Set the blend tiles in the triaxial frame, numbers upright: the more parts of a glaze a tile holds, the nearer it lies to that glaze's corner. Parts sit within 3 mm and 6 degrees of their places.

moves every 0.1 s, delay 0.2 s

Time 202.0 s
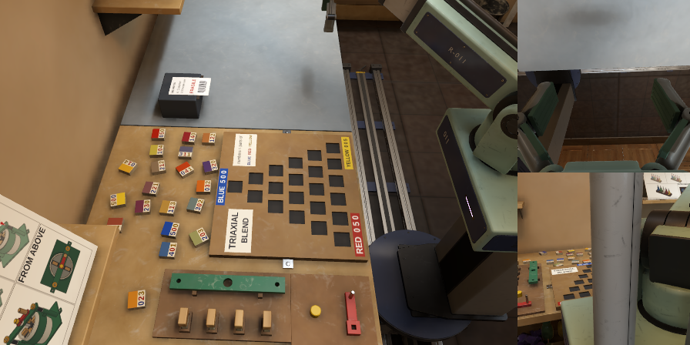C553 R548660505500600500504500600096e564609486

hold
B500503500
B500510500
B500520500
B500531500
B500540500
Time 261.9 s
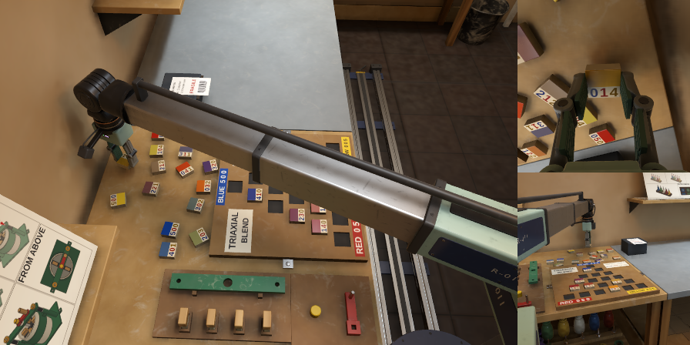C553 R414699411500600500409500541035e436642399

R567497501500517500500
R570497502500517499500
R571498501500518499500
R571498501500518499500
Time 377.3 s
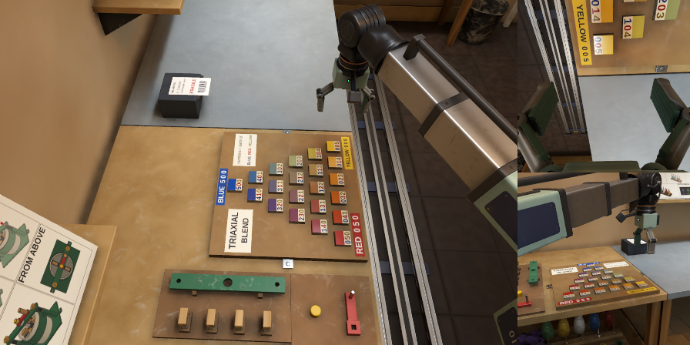C553 R551672427500600499400500504096e563618405

hold
hold
hold
hold
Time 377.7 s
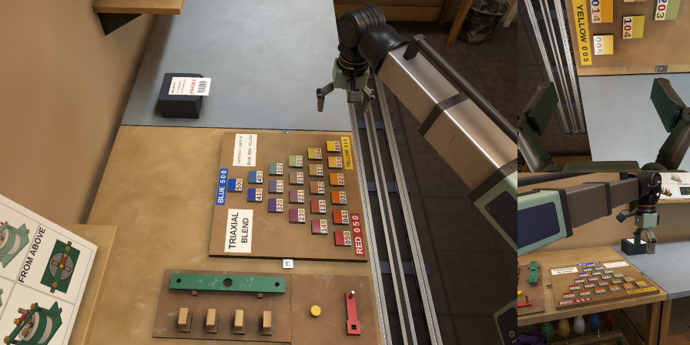C553 R551672427500600499400500504096e563618405

hold
hold
hold
hold
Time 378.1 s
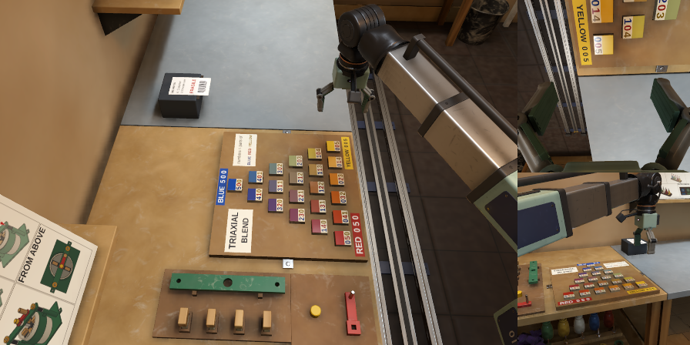C553 R551672427500600499400500504096e563618405

done
